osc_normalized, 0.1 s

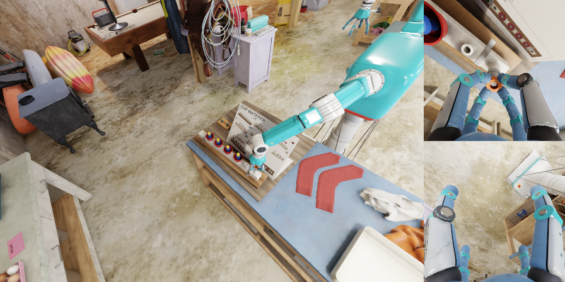R 310 -374 1235, 1 1 -100, 1 100 1, 126, tips 0 -73 123, 72 0 123, 0 72 123, -72 0 123. L 202 791 972, 2 0 -100, -8 -100 0, 18, tips 0 15 123, 16 0 123, 0 -16 123, -16 0 123. Base. Camera -76 1215 1849, 53 -34 -78, -67 -73 -14

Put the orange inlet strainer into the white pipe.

[0.000, 0.000, 0.000, 0.000, 0.000, 0.000, -1.00, 0.000, 0.000, 0.000, 0.000, 0.000, 0.000, 0.000, 0.000, 0.000, 0.000, 0.000, 0.000, 0.001, 0.000, -0.040, 0.000, 0.000, 0.000, 0.95, 0.000, 0.000, 0.000, 0.000, 0.000, 0.000, 0.000, 0.000, 0.000, 0.000, 0.000, 0.000, 0.000, 0.000, -0.001]
